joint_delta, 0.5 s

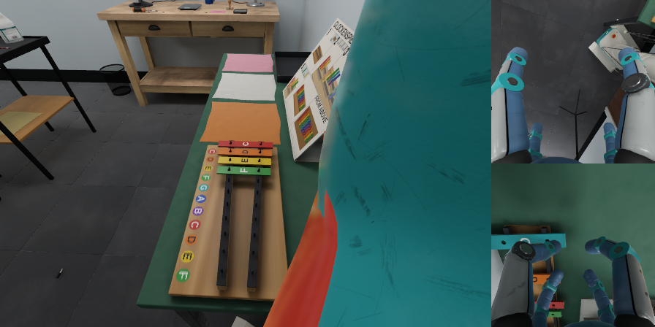R joints -23 93 -77 124 -17 -32 116, -49 -472 64, 0 -1 -100, 96 -29 0, 43, tips 0 -28 123, 28 0 123, 0 28 123, -28 0 123. L joints 85 58 -52 88 -82 111 -40, 485 271 509, 0 -1 -100, 0 -100 1, 126, tips 0 73 123, 73 0 123, 0 -73 123, -73 0 123. Torso joints 647. Base. Head -60 45. Camera 116 -70 424, 35 -61 -71, -87 -50 0

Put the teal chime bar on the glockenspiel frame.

R418455530411368537575500i500500500m500500500r500500500 B500500500 E500500
